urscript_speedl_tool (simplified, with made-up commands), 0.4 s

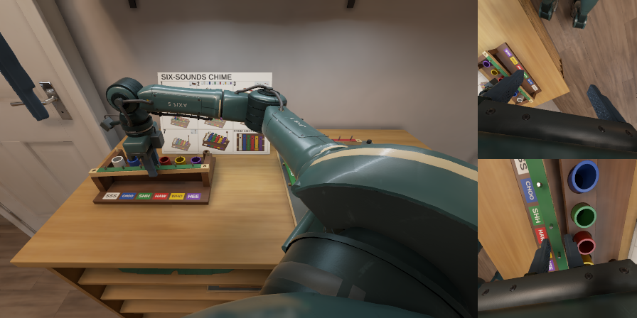R -240 351 400, 0 100 0, -6 0 100, 25. L -240 72 130, 0 100 0, -67 0 -75, 110. Base. Head -48 38. Camera 442, 0 62 78, 100 0 0

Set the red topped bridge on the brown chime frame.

right: speedl(in_tool([-0.020, 0.005, -0.061, 0.00, 0.00, 0.00]), a=5)
right: rq_move(171)
left: speedl(in_tool([0.000, 0.000, 0.000, 0.00, 0.00, 0.00]), a=5)
left: rq_move(0)
set_base([0.000, 0.000, 0.000])
set_head([0.00, 0.00])
